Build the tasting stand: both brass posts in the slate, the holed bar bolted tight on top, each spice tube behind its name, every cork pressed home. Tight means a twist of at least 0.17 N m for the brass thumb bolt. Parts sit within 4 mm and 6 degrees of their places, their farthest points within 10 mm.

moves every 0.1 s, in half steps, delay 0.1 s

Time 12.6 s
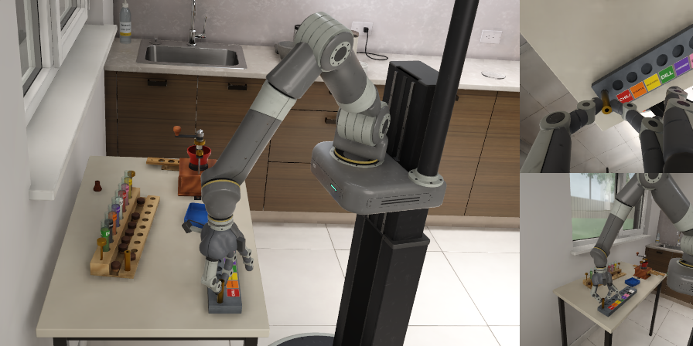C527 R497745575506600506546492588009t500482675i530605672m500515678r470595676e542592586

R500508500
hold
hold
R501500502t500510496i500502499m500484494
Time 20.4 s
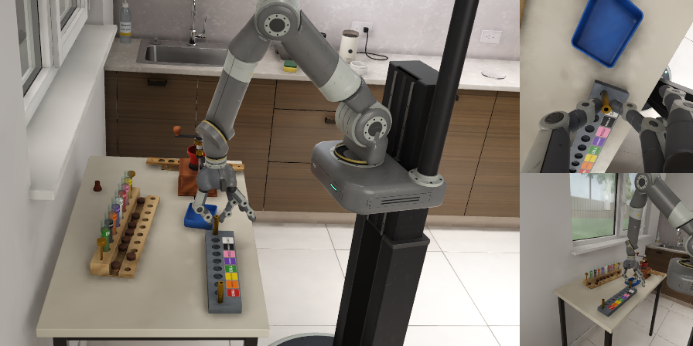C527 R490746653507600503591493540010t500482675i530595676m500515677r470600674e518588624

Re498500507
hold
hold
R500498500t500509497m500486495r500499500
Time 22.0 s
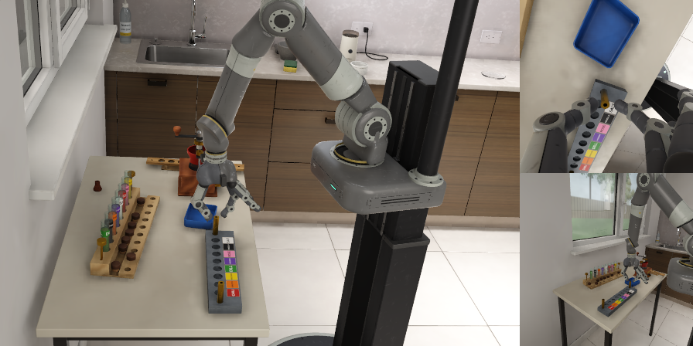C527 R490740654506600503591493540028t500473675i530619662m500525678r470618663e522584624

R491414552497484500500r500503497
R488420567496478498500t500491500r500504496
R486432580495474497500i500503497r500502498
R485444588495472497500
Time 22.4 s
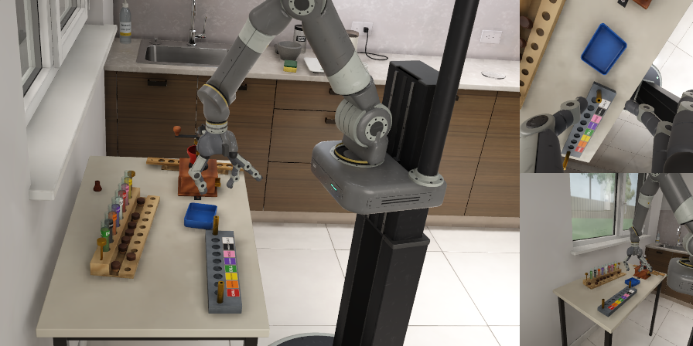C527 R489722665506600501586494550065t500455675i530622660m500543678r470622659e534574630

R483452595493472498500
R484458599493472498500
R483466601495470497500
R481472599495470497500
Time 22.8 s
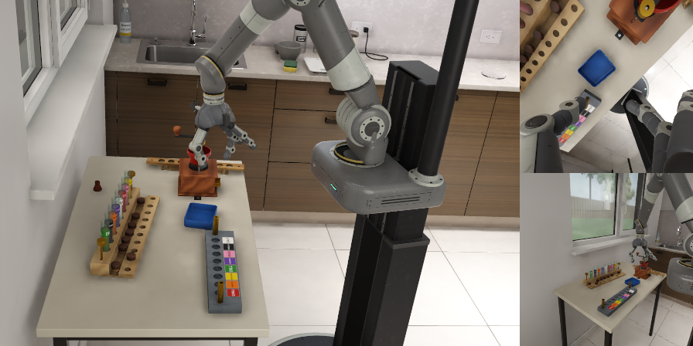C527 R485710685508600497573496568067t500454676i530622659m500544678r470625657e534573641

R481476602495472497500
R482478604495472497500
R481482602497472497500
R480486600497470497500
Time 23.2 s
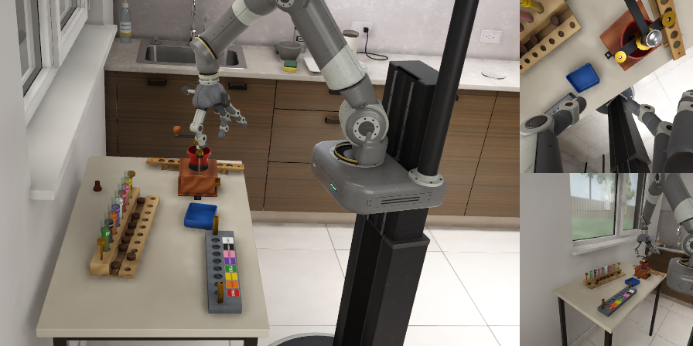C527 R481705708512599495556498583067t500454676i530622659m500544678r470625657e528577653

R480490600496470495500
R478494605496472495500
R478500605496472495500
R478504602496472495500
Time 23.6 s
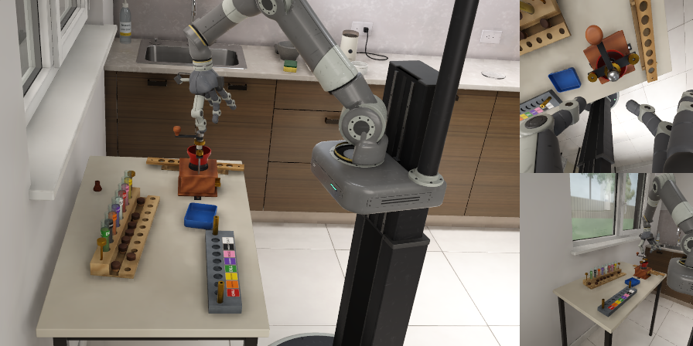C527 R477702730516599495536499593067t500454676i530622659m500544678r470625657e520586666

R477510600497472497500
R477514603497472497500
R475520601497472497500
R478532595499476496500
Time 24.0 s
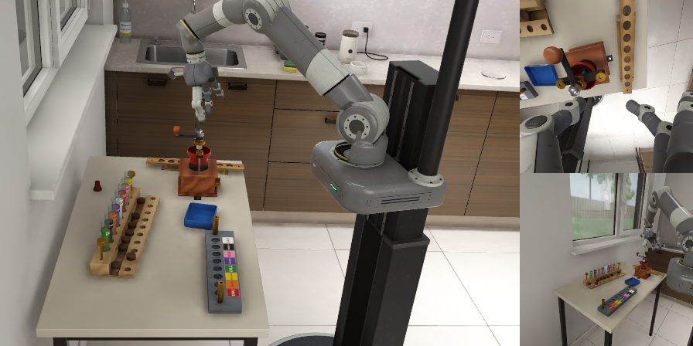C527 R472704753521598495514502599067t500454676i530622659m500544678r470625657e513601683

R477552582500482497500
R480572566502488499500
R483590545501494502500
R487600524
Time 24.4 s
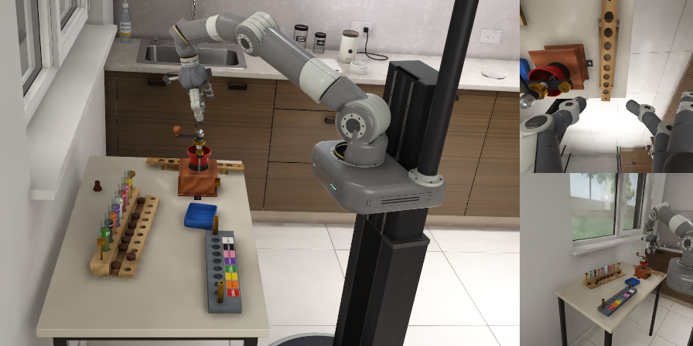C527 R467717773525597497499503600067t500454676i530622659m500544678r470625657e509628701

R491604508
R493604495
R496600485
R496588483
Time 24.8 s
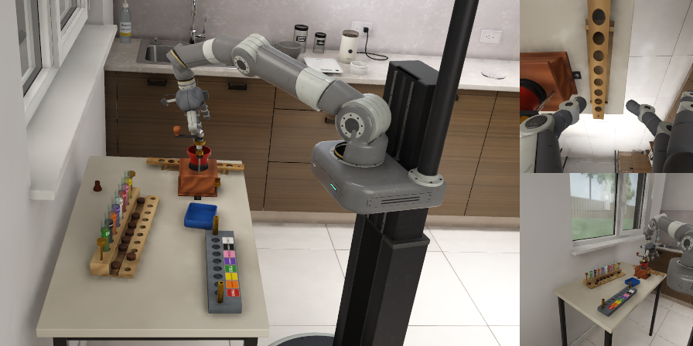C527 R466737775524597497499503600067t500454676i530622659m500544678r470625657e508639704

R497564484
R498540488
hold
hold
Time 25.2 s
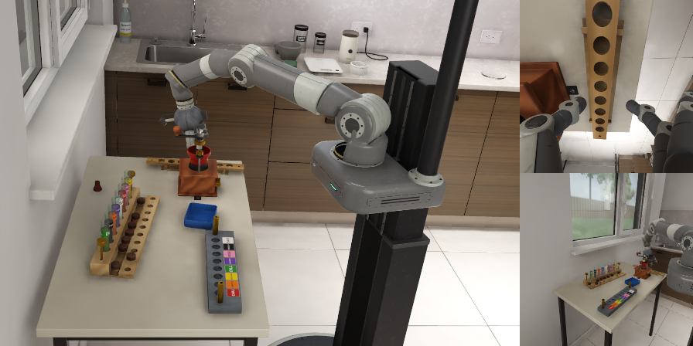C527 R465752772524597498499503600067t500454676i530622659m500544678r470625657e506646703

R500498500
hold
R500504500
R500514500
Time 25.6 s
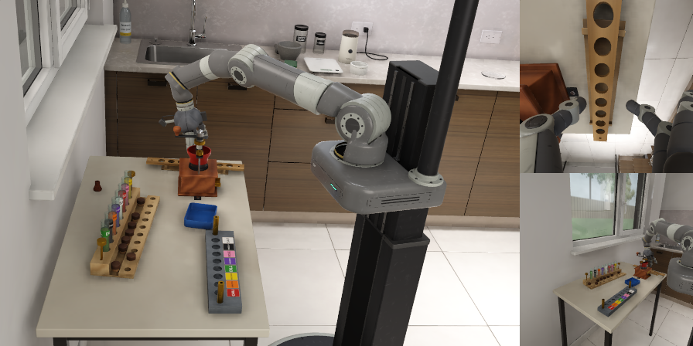C527 R465753771524597498499503600067t500454676i530622659m500544678r470625657e506645703

R500524500
R500526500
R500522500
R500518500
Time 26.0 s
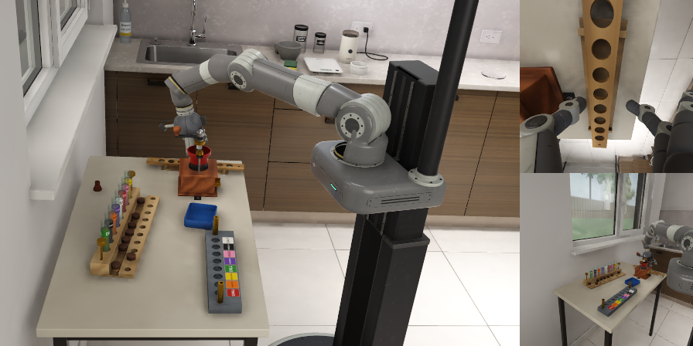C527 R465758772524597498499503600067t500454676i530622659m500544678r470625657e506649704

R500514500t500507500i500503498m500494500
Rt500512500m500488500
R499500498503500500500t500512500m500488500
Rt500512500m500488500
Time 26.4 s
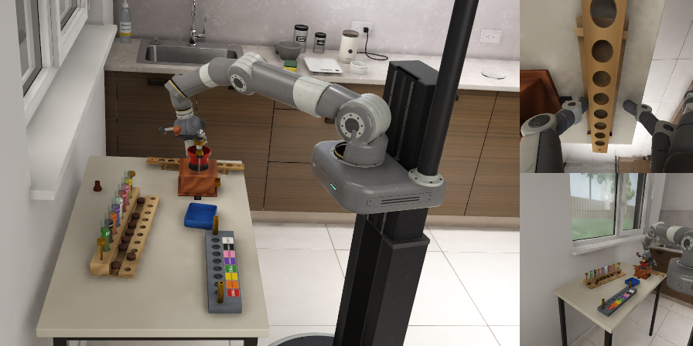C527 R465760772524597498499502600053t500461676i530624658m500537678r470625657e506651704

R500498500504500499500t500501500m500498500
R501500502504500499500t500507499i500497503m500490498r500497503
R502500499503500500500t500514496i500493506m500480494r500493506
R502500499503500500500t500520494i500493506m500471490r500493506
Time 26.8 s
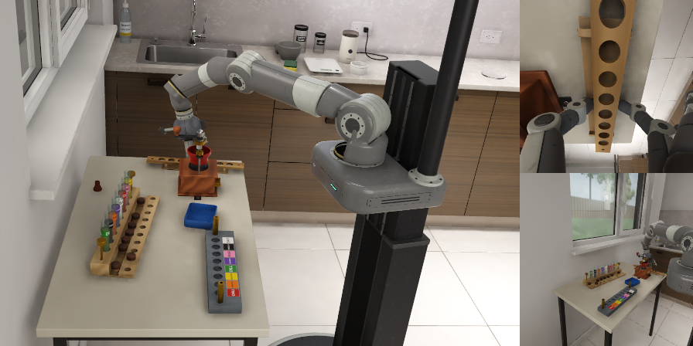C527 R465760772524597501499500600037t500468676i530623658m500528677r470623658e505650703

R500498500503500500500i500492506m500474490r500492506
Rt500520494i500492506m500473490r500492506
Ri500492506r500492506
Ri500492505r500492505
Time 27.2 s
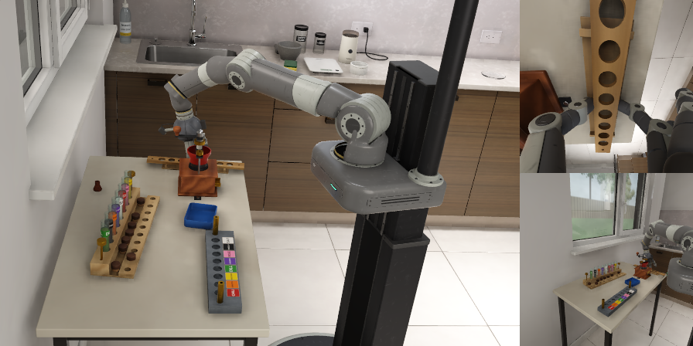C527 R465760772524597502499498600035t500469675i530613666m500527677r470613666e505648702

Ri500492505m500472489r500492505
Ri500492505r500493504
Ri500492504r500493504
R500492500
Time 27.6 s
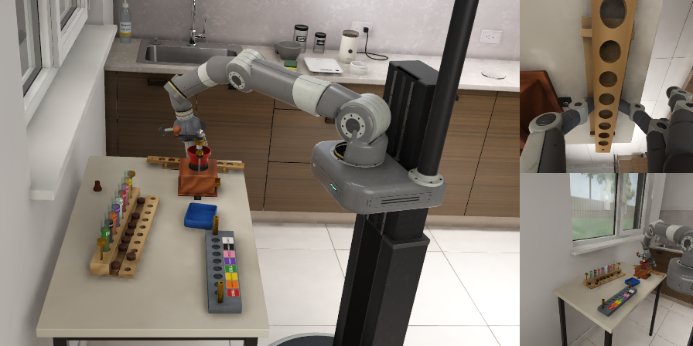C527 R465760772524597502499498600035t500469675i530602673m500528678r470603673e505648702

R500472500i500496502r500495502
R501444504i500495502
R501418510r500497501
R500400513r500496501
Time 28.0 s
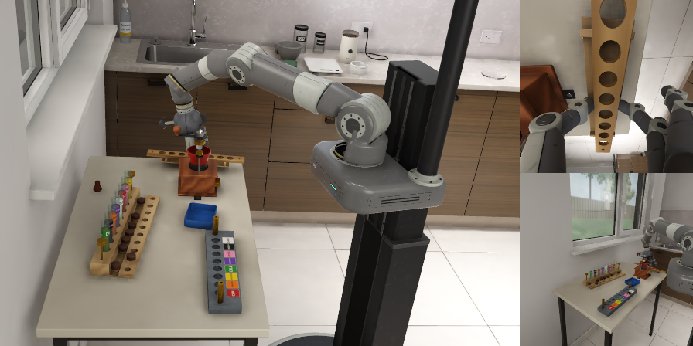C527 R465752772524597502499498600035t500469675i530596676m500528678r470598675e505644701

R500394516
R500392513
R502392512
R502392506
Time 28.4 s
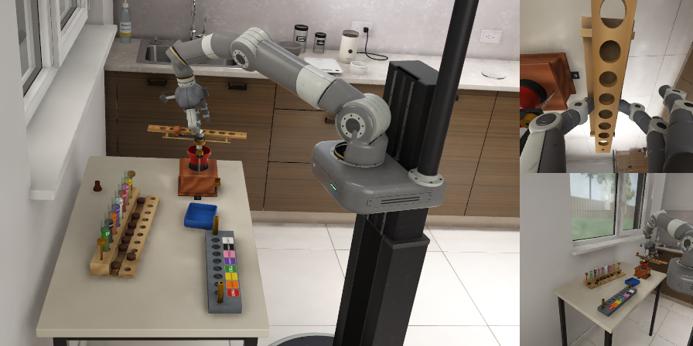C527 R465728775523597502499498600035t500469675i530595676m500528678r470594676e507632700

R503392497500496500500
R506394482500490500500
R509402461499484498500
R514418442500480497500
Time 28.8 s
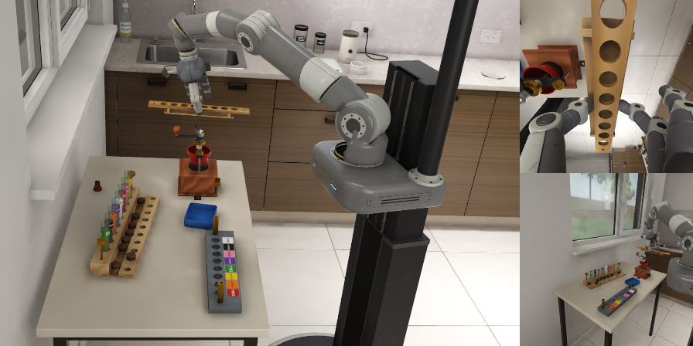C527 R466705773523597504494498600035t500469675i530595676m500528678r470594676e510619696

R516444419500474497500e526402428
R519470401499468498500
R519494392499466498500
R519508392499468498500
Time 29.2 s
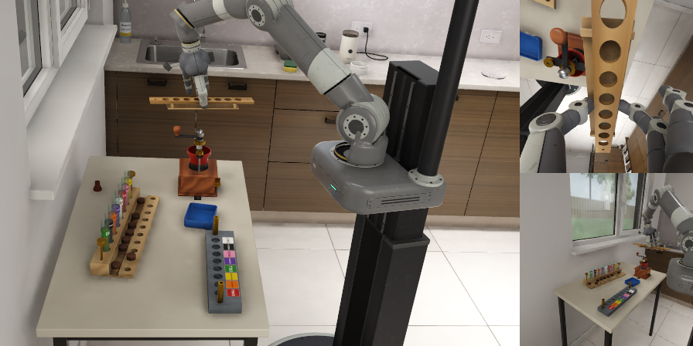C527 R470694755522597509472497596035t500469675i530595676m500528678r470594676e516597681

R518516394499468498500
R518518394499468498500
R519518392499468498500
R519516392500468500500
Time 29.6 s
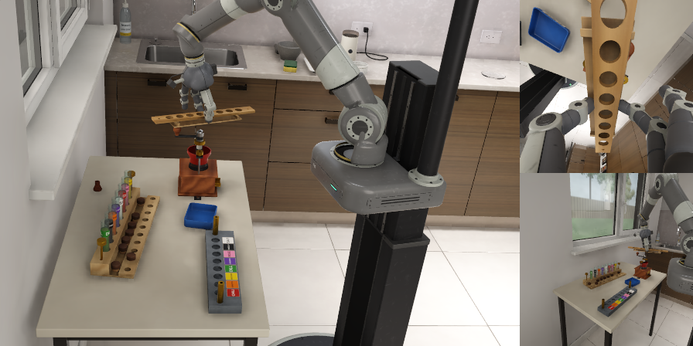C527 R474698731519597514449498586035t500469675i530595676m500528678r470594676e524583666

R519518392500468500500
R519520392499468498500
R519520395499468498500
R519520395499468498500
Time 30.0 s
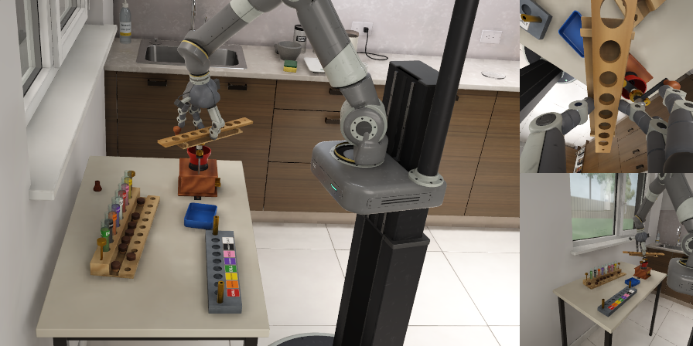C527 R478703705514597519427497568035t500469675i530595676m500528678r470594676e534573652

R519522395499466498500
R519522395499468498500
R519524395500468500500
R519524395500468500500
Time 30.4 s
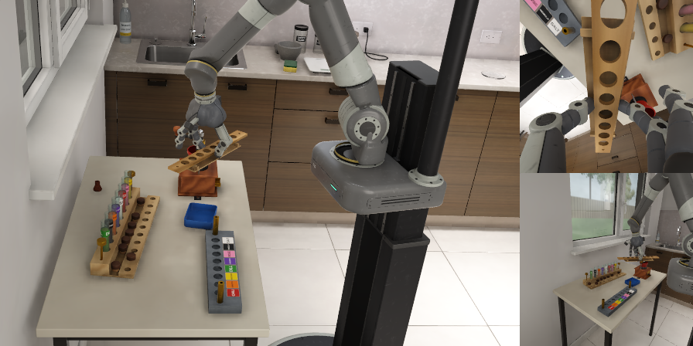C527 R482707684510597522414498550035t500469675i530595676m500528678r470594676e539570647

R519524395499468498500
R519524398499468498500
R520526397499468498500
R520526397497468500500
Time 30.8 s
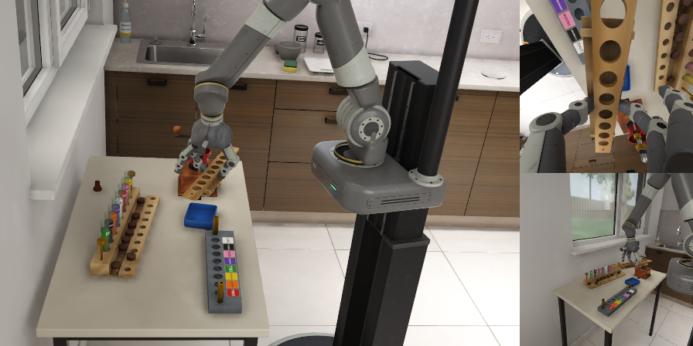C527 R486713661505597524404498527035t500469675i530595676m500528678r470594676e543568639

R519526398498468501500
R519528398500468500500
R519532398499470498500
R519540401497476500500
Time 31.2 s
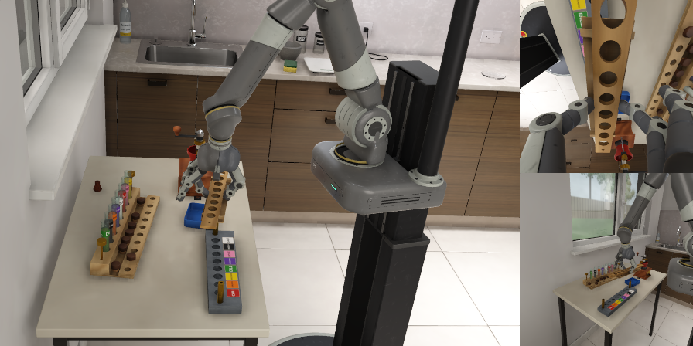C527 R490719639498597525400498502035t500469675i530595676m500528678r470594676e544569631

R518548406498482501500
R516558416500488500500
R510568431
R507568452
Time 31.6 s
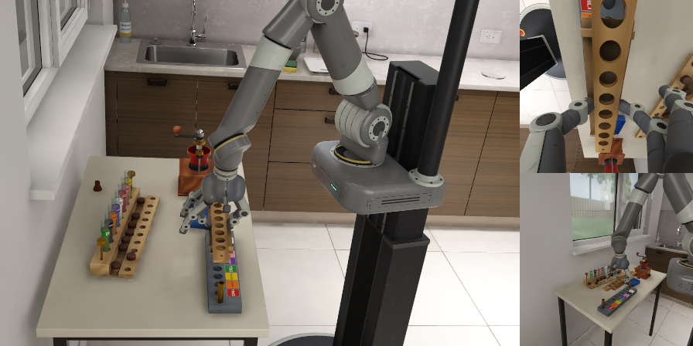C527 R494733617496597525401498490035t500469675i530595676m500528678r470594676e536577615

R504554476497500500500
R502534493
R500514500
hold
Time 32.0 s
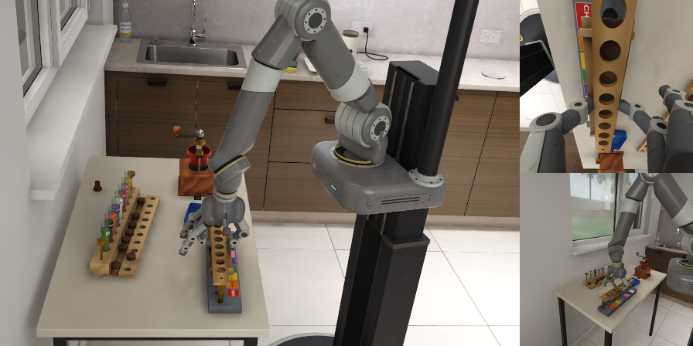C527 R494742614496597524400498490035t500469675i530595676m500528678r470594676e532583609

hold
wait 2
R502500499
R500500497
R499502498
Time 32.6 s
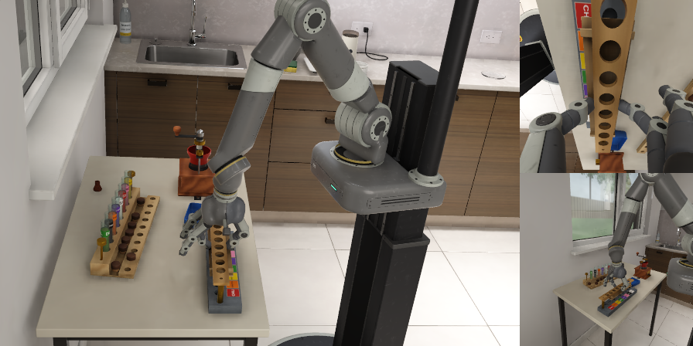C527 R494742614496597523401498490035t500469675i530595676m500528678r470594676e531583609

R500504500
R501504502
R501504502
R500502500
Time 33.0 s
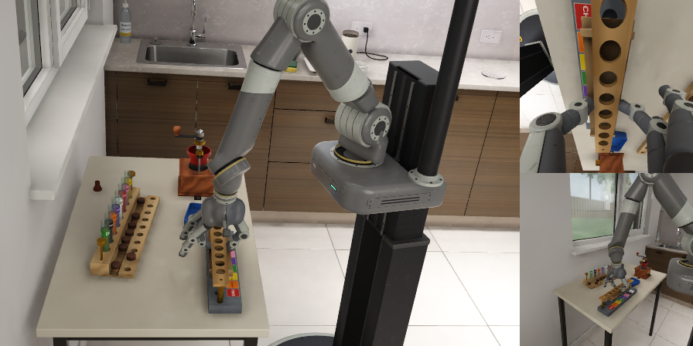C527 R494743614496597523401498490035t500469675i530595676m500528678r470594676e531583609

hold
hold
hold
R501484502
R501468502
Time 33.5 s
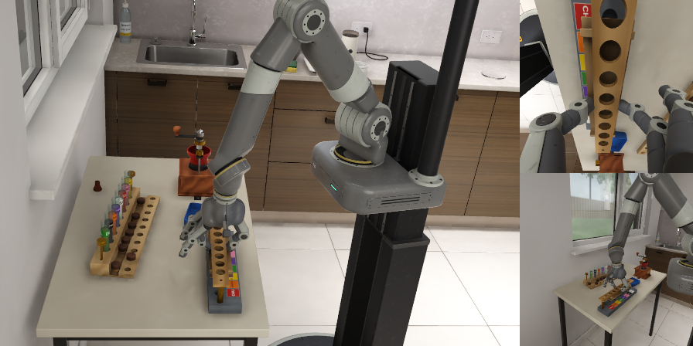C527 R494743613496597524401498490035t500469675i530595676m500528678r470594676e531583609

R500454503
R498444507
R494428521
R492418538500502500500
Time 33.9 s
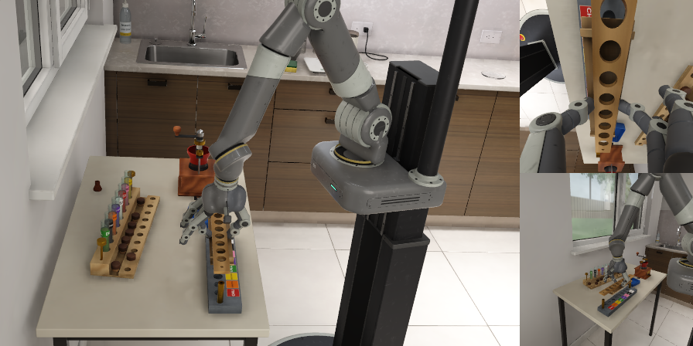C527 R494731615495597523401498490035t500469675i530595676m500528678r470594676e537577615

R491420557500508500500
R489430571500514500500
R484442581502520499500
R484454589502524499500
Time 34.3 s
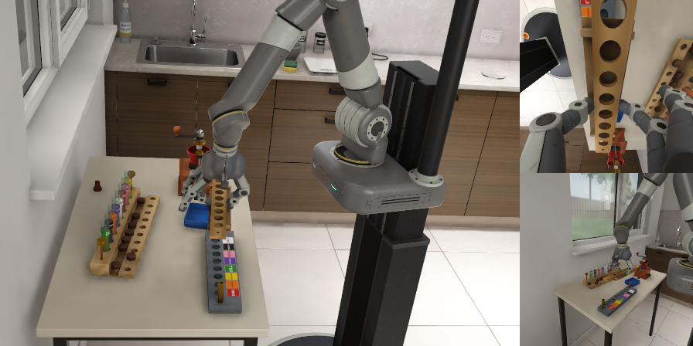C527 R491713631497597523400497500035t500469675i530595676m500528678r470594676e550567630

R482462594502528499500
R482468596502530499500
R480474598501530502500
R481478599501530502500
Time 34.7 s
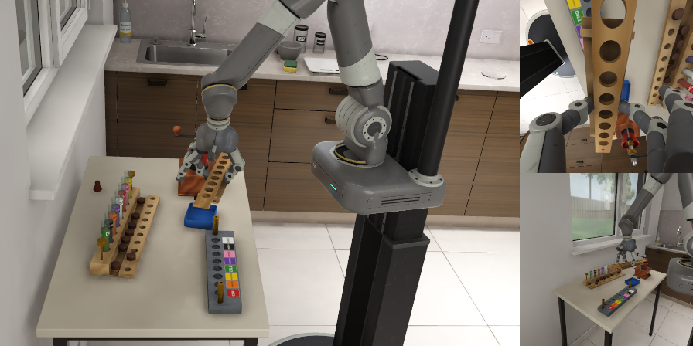C527 R488707649502597523402498519035t500469675i530595676m500528678r470594676e552565636

R481478599502530499500
R481478599502530499500
R481478599503530500500
R483478601501528502500
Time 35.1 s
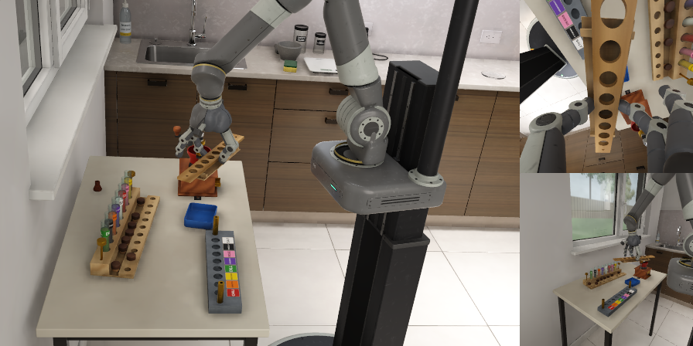C527 R484702671508597522409498542035t500469675i530595676m500528678r470594676e549566641

R481480599500528500500
R481480599500530500500
R481482599502530499500
R481480599503530500500e464518535
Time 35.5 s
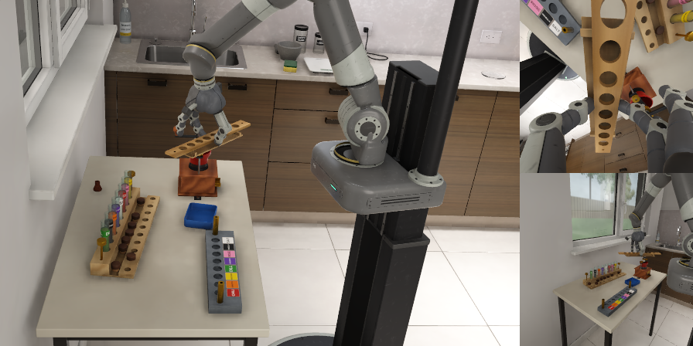C527 R480697694513597519421498561035t500469675i530595676m500528678r470594676e543569646

R483482601501530502500e464520538
R483482601501528502500
R483484601500528500500
R483484601500530500500
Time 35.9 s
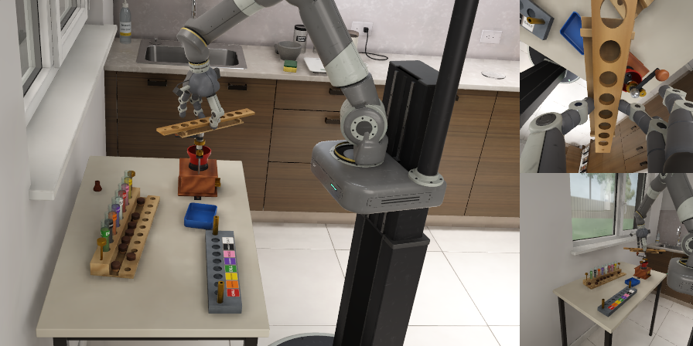C527 R477693716517597516437498578035t500469675i530595676m500528678r470594676e534573654

R481484602503530500500
R481484602503528500500
R481486599501528502500
R483488601501530502500
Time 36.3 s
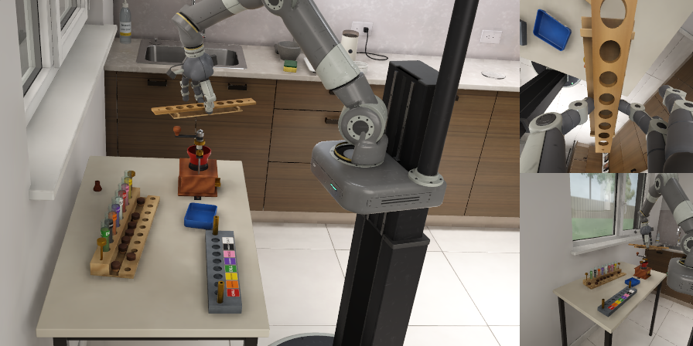C527 R473690738521597512456498590035t500469675i530595676m500528678r470594676e524582665

R484490602501530502500
R483496601501530502500
R481510599501528502500
R482528594500528500500
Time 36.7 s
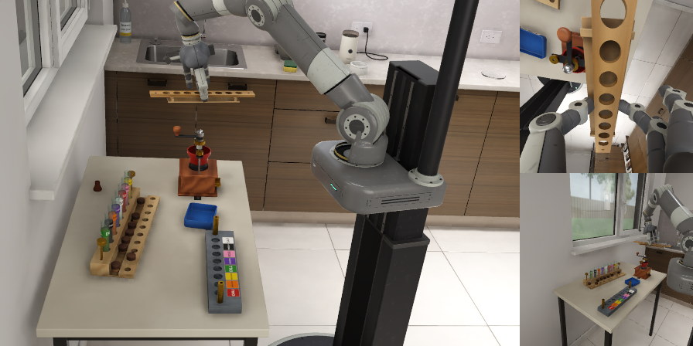C527 R469689761523597507479498598035t500469675i530595676m500528678r470594676e515596680

R485554578500524500500
R488578560501520502500
R491592536503514503500
R494598518503508503500
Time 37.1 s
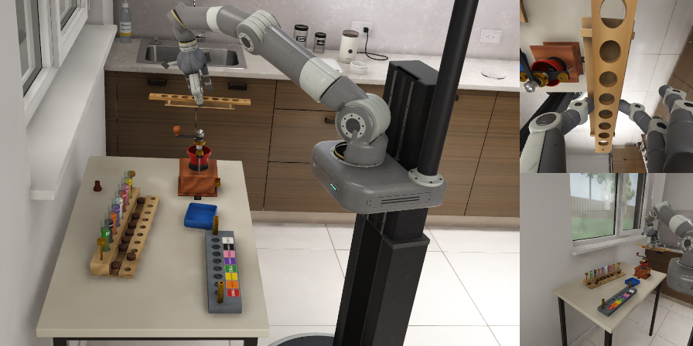C527 R466703776524597502496499600035t500469675i530595676m500528678r470594676e511619697

R495600504
R496600493
R497600487501500502500
R498600486
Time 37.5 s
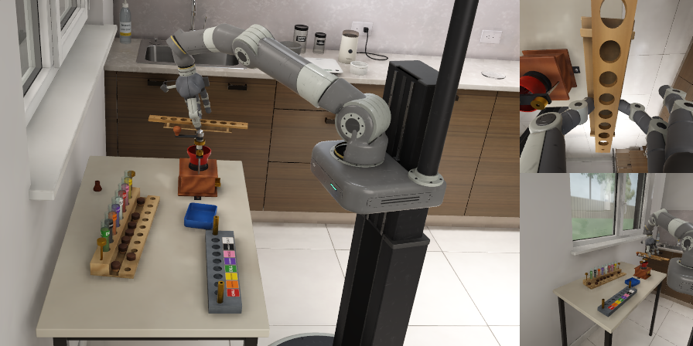C527 R466725777524597501499499600035t500469675i530595676m500528678r470594676e508630701

R500602487
R500600487
R498588488
R499572490
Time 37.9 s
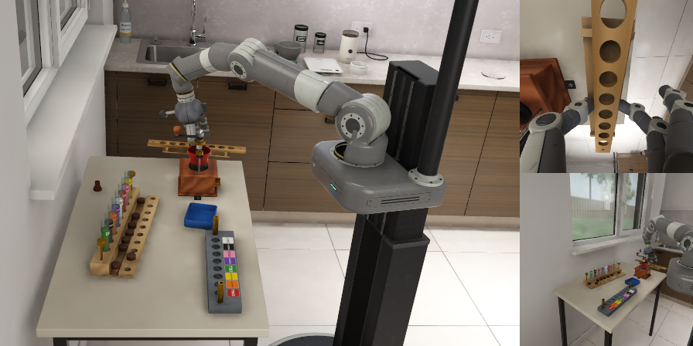C527 R466748774524597502499499600035t500469675i530595676m500528678r470594676e506640701

R500552494
R499534496
R499522498
R500516500
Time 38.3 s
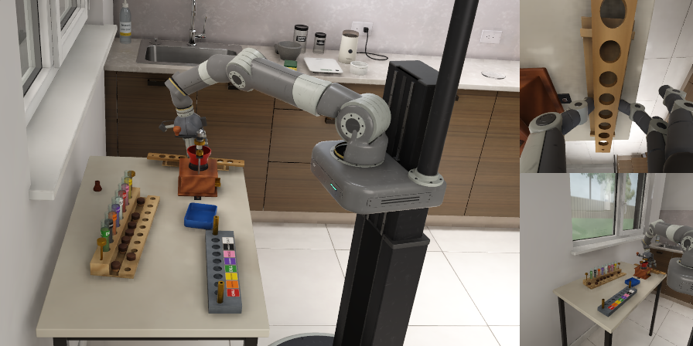C527 R465758773523597502499498600035t500469675i530595676m500528678r470594676e505648702

R500510500
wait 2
Rr500501500
Rt500513496i500508496m500480493r500508497
Rt500503499i500520489m500495498r500521488
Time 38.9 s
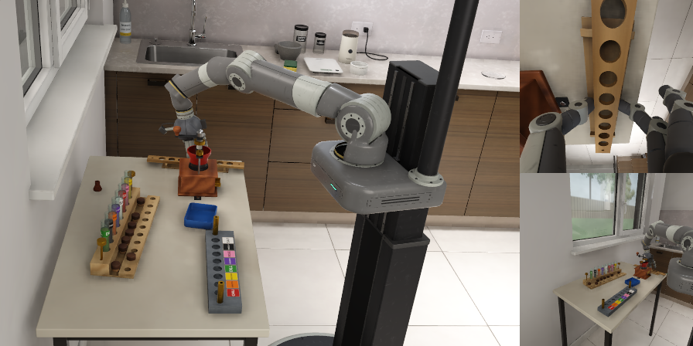C527 R465760773523597502499498600035t500469675i530595676m500528678r470594676e505650702

Rt500495500i500522487m500505500r500521487
Rt500494500i500519487m500507500r500520486
Rt500494501i500513490m500507501r500513490
Rm500503501
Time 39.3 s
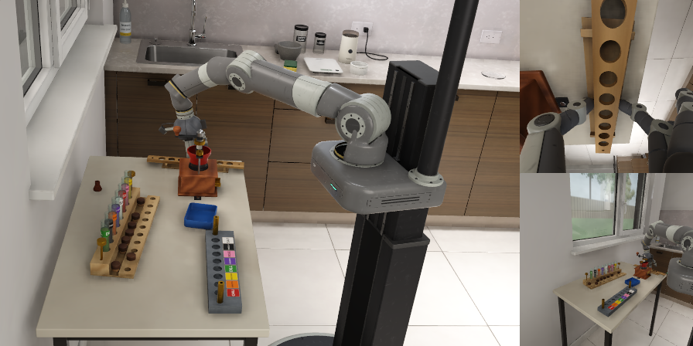C527 R465760773523597502499498600044t500465675i530619662m500533678r470620661e505650702

Rt500499500
R503500500501500502500m500499500
R504498502500500513500
R503496500501500526500
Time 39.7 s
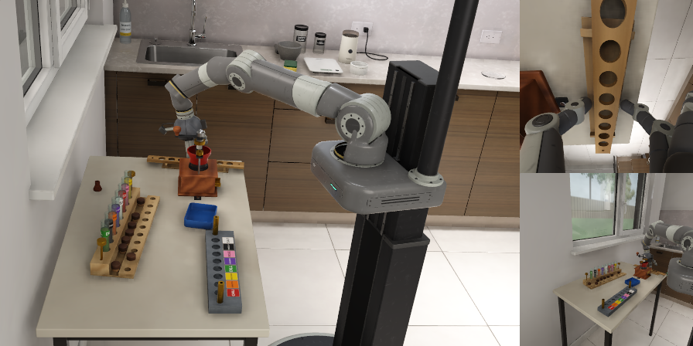C527 R465760773523597502499498600048t500463676i530625657m500535678r470624657e505649702

R506496500502500530500
R504496499502500530500
R502498499500500518500
hold
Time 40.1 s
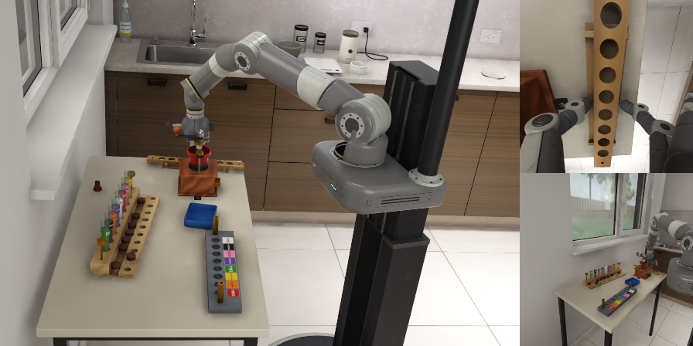C527 R466760773503600503499497600047t500464676i530625657m500534678r470624657e509634704

hold
Rt500504500m500495500
Rt500505500m500494500
Rm500494500
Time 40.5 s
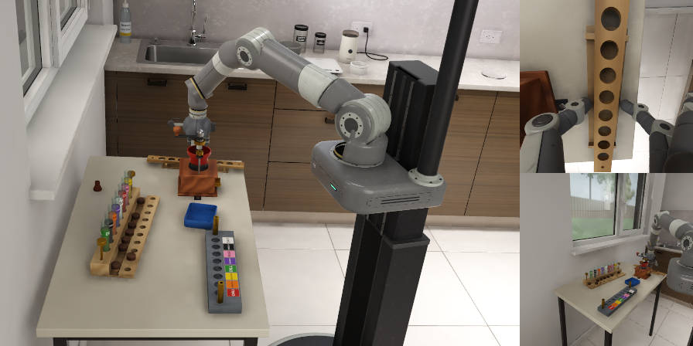C527 R466760773500600503499497600043t500465676i530625657m500532678r470624657e510633704

Rt500505500m500494500
Rt500501500m500498499
Rt500507498i500498502m500488496r500497503
Rt500514496i500494505m500478492r500494505
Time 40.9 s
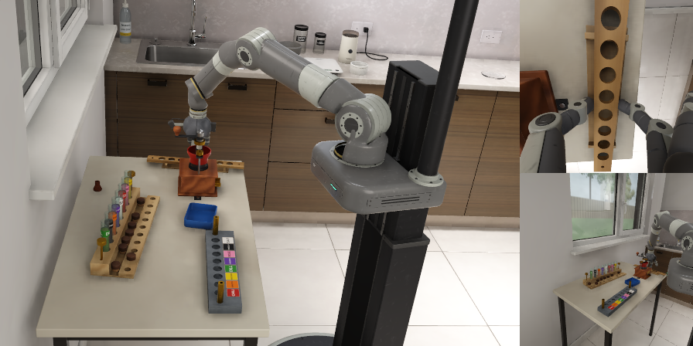C527 R466760773500600503500497600037t500468676i530625657m500528679r470624657e510633704

Rt500519494i500491508m500471489r500493506
R500498500i500492506r500492506
Rt500520493i500492506m500472489r500492506
Ri500492506r500492506
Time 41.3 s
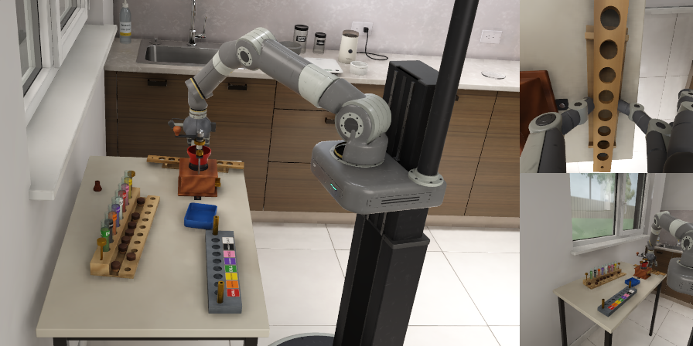C527 R466760773500600503500497600034t500469676i530617664m500526677r470617663e510633704

Ri500492505r500492505
Rt500519494i500492505r500492505
Rr500492505
Ri500494503r500492505
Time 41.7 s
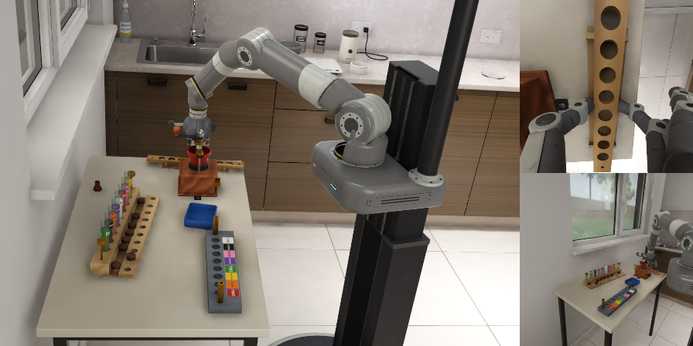C527 R466760773500600503500497600034t500469675i530606671m500526677r470607670e510633704

R500496500r500492504
R501478502i500495502r500495502
R500454503i500495502r500497501
R501426507i500495502r500497501
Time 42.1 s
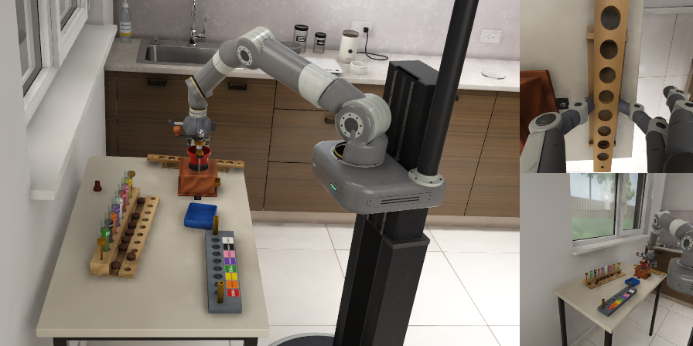C527 R466758773500600503500497600034t500469675i530600674m500526677r470597675e511631704

R501406510
R500394513
R500392513500500500500
R501392510
